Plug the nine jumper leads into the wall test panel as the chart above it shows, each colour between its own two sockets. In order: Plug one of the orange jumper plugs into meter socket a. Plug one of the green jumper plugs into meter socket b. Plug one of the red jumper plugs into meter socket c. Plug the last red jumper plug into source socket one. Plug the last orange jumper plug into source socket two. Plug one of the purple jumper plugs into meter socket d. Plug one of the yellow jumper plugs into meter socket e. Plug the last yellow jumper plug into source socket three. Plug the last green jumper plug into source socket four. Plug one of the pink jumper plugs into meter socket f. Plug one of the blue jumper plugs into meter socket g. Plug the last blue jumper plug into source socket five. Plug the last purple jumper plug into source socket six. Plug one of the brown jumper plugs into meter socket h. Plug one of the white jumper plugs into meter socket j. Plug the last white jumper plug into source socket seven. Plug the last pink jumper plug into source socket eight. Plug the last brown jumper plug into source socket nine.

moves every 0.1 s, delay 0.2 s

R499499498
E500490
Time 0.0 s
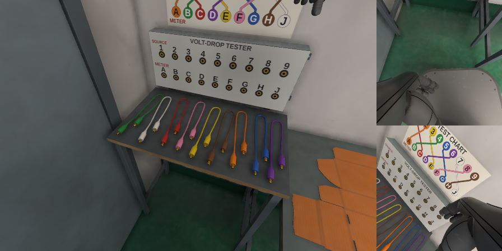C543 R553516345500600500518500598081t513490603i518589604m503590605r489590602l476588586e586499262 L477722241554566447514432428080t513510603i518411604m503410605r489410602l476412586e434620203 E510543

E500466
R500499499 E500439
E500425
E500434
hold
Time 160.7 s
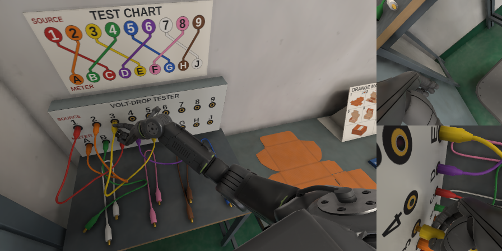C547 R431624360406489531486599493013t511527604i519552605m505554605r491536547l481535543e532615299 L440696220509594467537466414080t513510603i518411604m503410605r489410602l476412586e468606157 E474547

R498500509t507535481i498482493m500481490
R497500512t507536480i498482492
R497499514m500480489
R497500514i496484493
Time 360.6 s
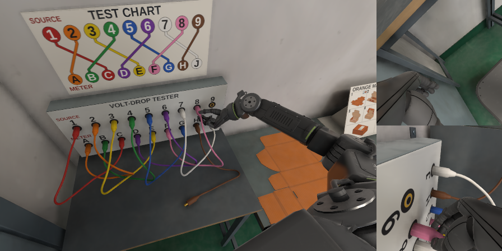C547 R511623377405498532494599488009t509530604i520552606m505550606r491536547l481535543e593587302 L440695219509594466537466414080t513510603i518411604m503410605r489410602l476412586e467606155 E474547

hold
R497499501
R496499507t502519493
R495499511
R494499514
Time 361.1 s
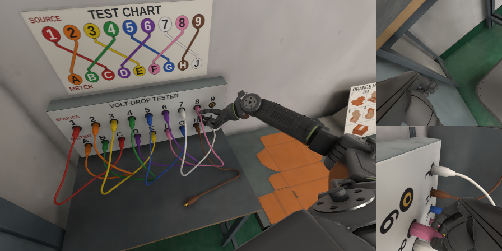C547 R511623378405498532494599488009t509530603i521552606m505550606r491536547l481535543e592588303 L440695219509594466537466414080t513510603i518411604m503410605r489410602l476412586e467606155 E474547

R494498516
R493497517t508518493
hold
R492499515
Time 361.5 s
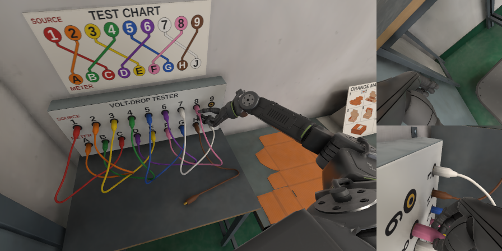C547 R510623381405499531494599488008t504530603i520552606m504551606r491536547l481535543e588589307 L440695221509594467537466414080t513510603i518411604m503410605r489410602l476412586e466606158 E474547

hold
R492500514
R493499514
R493498513
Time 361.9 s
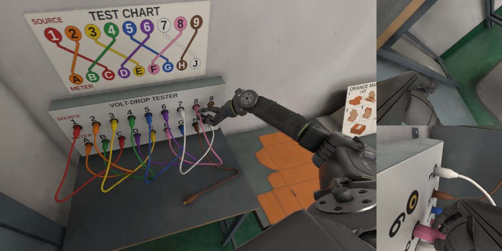C547 R510624383405499530495599487008t504531602i520552606m504551605r491536547l481535543e587590309 L439695222509594467537466414080t513510603i518411604m503410605r489410602l476412586e466606159 E474547

R494498508
R495499502
R496499497
R497499494
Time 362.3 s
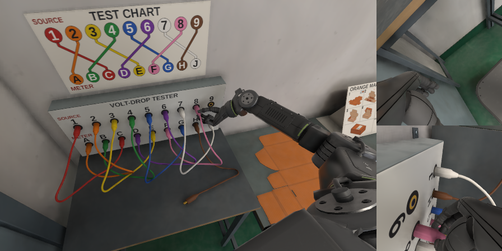C547 R510623382405499531495599487008t504531602i520551605m504551605r491536547l481535543e588589308 L440695222509594467537466414080t513510603i518411604m503410605r489410602l476412586e466606159 E474547

hold
hold
R497498497
hold
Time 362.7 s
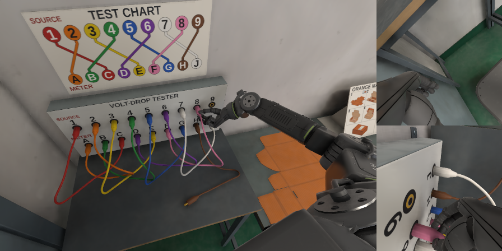C547 R511623379405498532494599488009t507530603i521551606m505550606r491536547l481535543e591588303 L440695220509594466537466414080t513510603i518411604m503410605r489410602l476412586e467606156 E474547

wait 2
Rt503510497i499494498m500494497
Rt499500500i500499500m500499500
Rt500499500i500501500m500501500
Rt500498500i499501500m500501500
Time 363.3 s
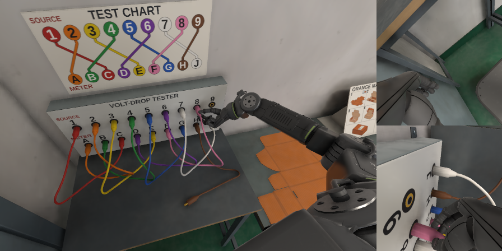C547 R511623378405498532494599488011t507529603i521553606m505552606r491536547l481535543e592588303 L440695220509594466537466414080t513510603i518411604m503410605r489410602l476412586e467606156 E474547

Rt501498500i499502500m500502500
Rt501497500i499502500m500502500
Rt502491500i499507499m500508499r500499503l500499503
Rt504492501i499507499
Rt504494501i500505499r500498506l501498505
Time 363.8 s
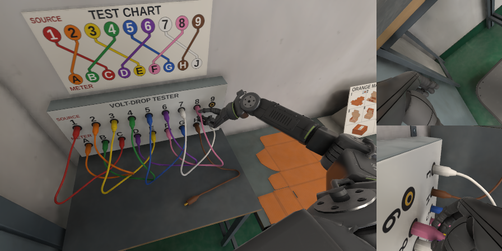C547 R511623378405498531494599488019t508525603i520557606m505555606r491536548l481535543e592588303 L440695220509594467537466414080t513510603i518411604m503410605r489410602l476412586e467606156 E474547

Ri500501500r500500503l500500503
R504499499t502499500i500499500r500500503
R511497499l500500501
R519489500501499500500i500499500r500500502
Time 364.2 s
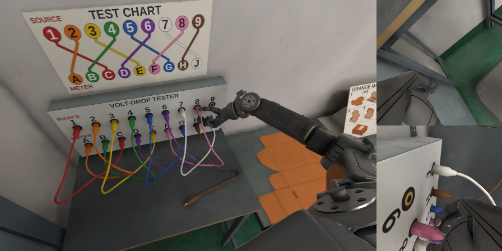C547 R511623378405498531494599488030t512519604i520561605m505561605r491535553l481534548e592588303 L440695220509594466537466414080t513510603i518411604m503410605r489410602l476412586e467606156 E474547

R524477502503498500500
R524461505511494501500l501500501
R520447508521488502500
R514439505530483502500r500499501
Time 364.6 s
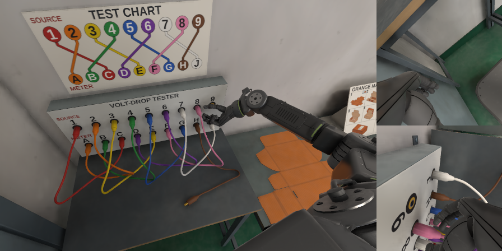C547 R517618379405497530494599491029t512519604i520560605m505561605r491535554l482533549e595585302 L440695220509594466537466414080t513510603i518411604m503410605r489410602l476412586e467606156 E474547

R508437498536480502500
R506444483539479500500l500499501
R507455465541480498500
R507470449539481496500
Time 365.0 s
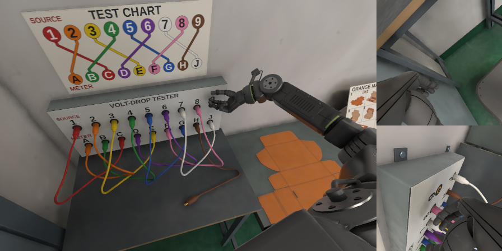C547 R521599379401489509491597523029t512519604i520560605m505561605r491534555l482533549e599580301 L440695220509594466537466414080t513510603i518411604m503410605r489410602l476412586e467606156 E474547

R505484439535482494500e532481460
R503495434531483493500e525501454
R503505428531483491500e518522445
R505512424532483489500e513533436
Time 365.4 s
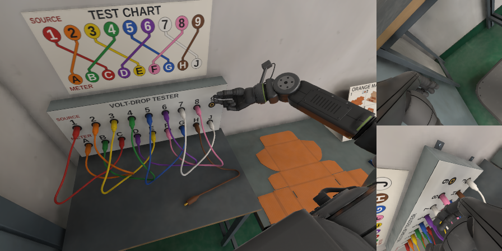C547 R523593362401495487489582556029t512519604i520560605m505561605r491534555l482533550e608574290 L440695220509594467537466414080t513510603i518411604m503410605r489410602l476412586e467606156 E474547

R506518421534482487500e509534431
R505523421535481484500
R503529424536480482500
R500533429535479481500
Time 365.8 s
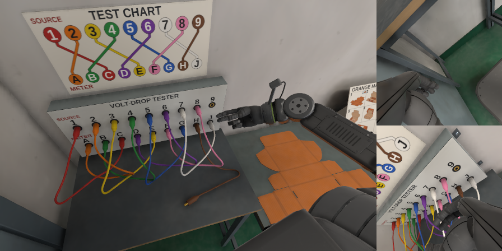C547 R525598339406516471485559579029t512519604i520560605m505561605r491534555l482533550e612584270 L440696220509594466537466414080t513510603i518411604m503410605r489410602l476412586e467606156 E474547

R497538435534478480500
R494541441533477479500e495509454
R491546450532476478500e493511463
R488549460532476477500e492510477
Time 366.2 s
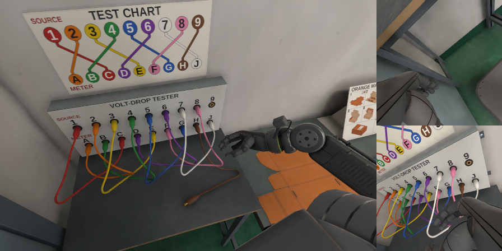C547 R525610318420547463476531592029t512519604i520560605m505561605r491534555l482533550e611589253 L440695220509594467537466414080t513510603i518411604m503410605r489410602l476412586e467606157 E474547

R484554473531476477500e494510496
R480559485530476477500e493513513
R477564500525478480500e488523526
R474568512520482483500
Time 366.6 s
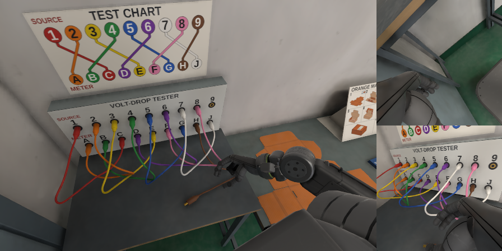C547 R522628308444576466457508590029t512519604i520560605m505561605r491534555l482533550e609592249 L440696220509594467537466414080t513510603i518411604m503410605r489410602l476412586e467606157 E474547

R474568521513488489500
R474563526
R477553527503498497500
R481542524
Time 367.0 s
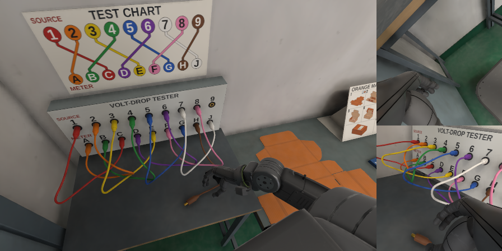C547 R515648312460588473444500583029t512519604i520560605m505561605r491534555l482533550e603602258 L440695220509594467537466414080t513510603i518411604m503410605r489410602l476412586e467606156 E474547

R487528517
R493515510
hold
hold
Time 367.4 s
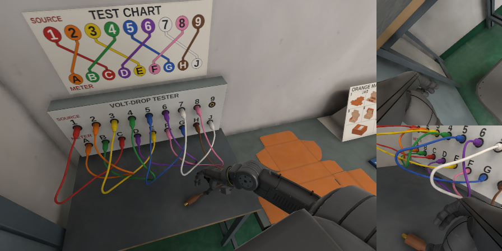C547 R510659318462588473443500582029t512519604i520560605m505561605r491534555l482533550e596609263 L440695220509594467537466414080t513510603i518411604m503410605r489410602l476412586e467606156 E474547

R500500500500500500500
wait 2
R496508498500501500500
R492517495500502500500
R487526492
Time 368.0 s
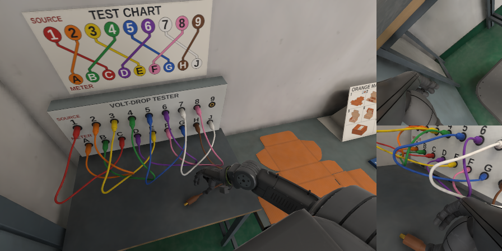C547 R510660319462588473443500582029t512519604i520560605m505561605r491534555l482533550e595609263 L440695220509594467537466414080t513510603i518411604m503410605r489410602l476412586e467606157 E474547

R485530490500502500500
R486530490
R487527491
R490522493
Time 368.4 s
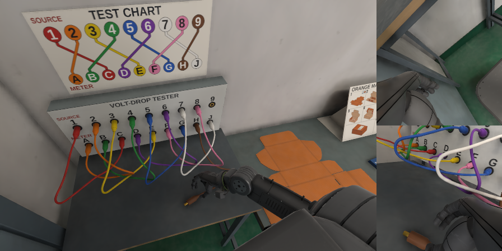C547 R507667317461588474445500584029t512519604i520560605m505561605r491534555l482533550e591614260 L440695220509594467537466414080t513510603i518411604m503410605r489410602l476412586e467606157 E474547

R492516495
R495510497
hold
hold
